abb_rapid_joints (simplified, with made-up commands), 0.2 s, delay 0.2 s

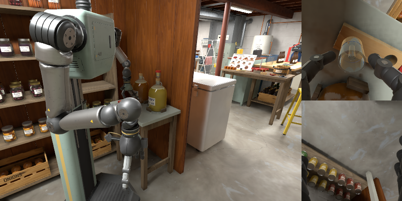R joints -14 -3 13 129 1 -115 -104, 343 -302 145, 0 0 -100, 0 100 0, 126, tips 0 -75 145, 23 74 147, 0 74 147, -23 74 147. L joints 75 125 -133 111 -34 -8 48, 45 576 81, 0 -1 -100, -94 34 -1, 46, tips 0 33 145, 23 -103 129, 0 -31 147, -23 -103 129. Torso joints 785. Base. Camera 491 -758 586, -16 92 -35, 98 18 1
T_ROB_R: MoveAbsJ [-14.4,-3.1,13.1,129.3,0.8,-114.6,-104.1], v10, fine, tool0;
T_ROB_R: g_MoveTo 126.1;
T_ROB_R: Set_thumb [0.0,-75.3,145.1];
T_ROB_R: Set_index [23.0,73.6,146.7];
T_ROB_R: Set_middle [0.0,73.6,146.7];
T_ROB_R: Set_ring [-23.0,73.6,146.7];
T_ROB_L: MoveAbsJ [74.8,124.6,-133.4,110.9,-34.2,-8.1,48.0], v10, fine, tool0;
T_ROB_L: g_MoveTo 46.3;
T_ROB_L: Set_thumb [0.0,33.3,144.9];
T_ROB_L: Set_index [23.0,-102.7,129.0];
T_ROB_L: Set_middle [0.0,-30.7,146.7];
T_ROB_L: Set_ring [-23.0,-102.7,129.0];
Set_torso [785.5];
Set_base [0.0,0.0,0.0];

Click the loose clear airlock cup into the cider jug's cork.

T_ROB_L: MoveAbsJ [75.2,124.2,-134.1,110.5,-33.6,-8.2,48.0], v20, fine, tool0;
T_ROB_L: g_MoveTo 32.2;
T_ROB_L: Set_thumb [0.0,25.8,144.9];
T_ROB_L: Set_index [23.0,-103.0,128.9];
T_ROB_L: Set_middle [0.0,-22.9,146.7];
T_ROB_L: Set_ring [-23.0,-103.0,128.9];
Set_base [0.0,-0.1,0.0];
